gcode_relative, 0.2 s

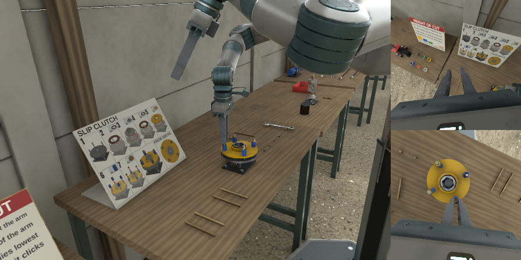R 559 -40 127, 0 0 -100, 30 95 0, 12. L 675 265 466, 48 1 -88, 2 -100 0, 28. Base. Camera 544 1033 628, 11 -91 -39, -99 -10 -5

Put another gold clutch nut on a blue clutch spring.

T1 G91 G1 X-0.7 Y0.6 Z-2.0 A0.0 B0.0 C0.0 S0.5
T2 G91 G1 X-0.4 Y0.1 Z0.2
